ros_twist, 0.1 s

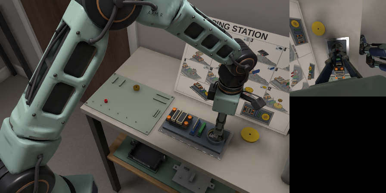R 273 -466 79, 1 1 -100, -91 42 0, 11. Base. Camera -205 -255 775, 67 1 -74, -5 -100 -6

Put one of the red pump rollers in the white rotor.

twist: {linear: {x: -0.007, y: -0.027, z: -0.064}, angular: {x: 0.00, y: 0.00, z: 0.00}}
gripper: {position: 0.007}
cmd_vel: {linear: {x: 0.000, y: 0.000}, angular: {z: 0.00}}
